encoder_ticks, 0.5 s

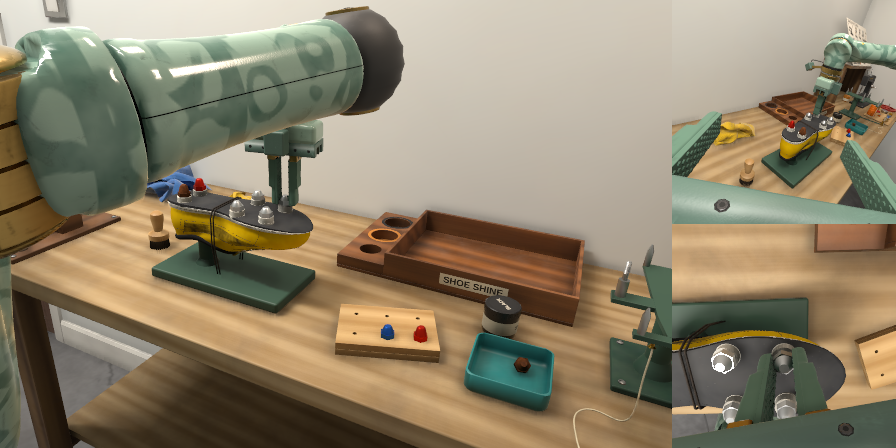R joints 109 14 -99 74 -114 102 7, 581 -59 918, 1 0 -100, 35 -94 1, 17. L joints -19 29 63 142 -83 75 -60, 349 337 1055, 75 -65 -7, -65 -76 -1, 110. Torso joints 238. Base. Camera -1 -551 1189, 76 52 -38, 57 -82 3
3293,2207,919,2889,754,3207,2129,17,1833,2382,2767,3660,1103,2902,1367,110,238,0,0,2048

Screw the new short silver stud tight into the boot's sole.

3242,2216,1000,2895,654,3274,2871,0,1834,2382,2768,3661,1103,2902,1368,110,237,0,0,2048
